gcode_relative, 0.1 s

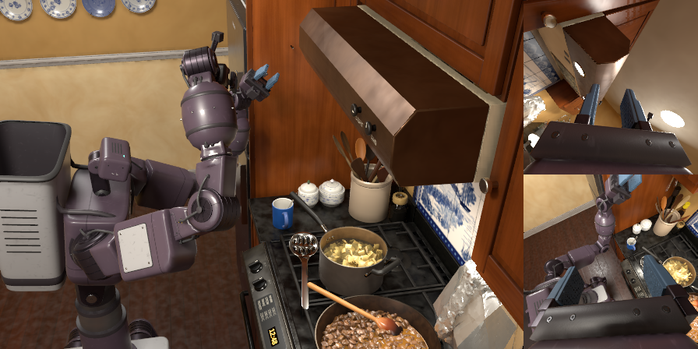R 449 -24 1609, 25 76 -61, 95 -30 1, 94. L 648 261 1523, 54 -51 67, -74 8 66, 36. Camera 350 -1418 2139, 14 85 -50, 99 -16 -1

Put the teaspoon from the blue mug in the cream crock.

T1 G91 G1 X0.0 Y-0.1 Z0.0
T2 G91 G1 X5.5 Y-4.4 Z-10.0 A4.4 B1.6 C1.4 S36.0
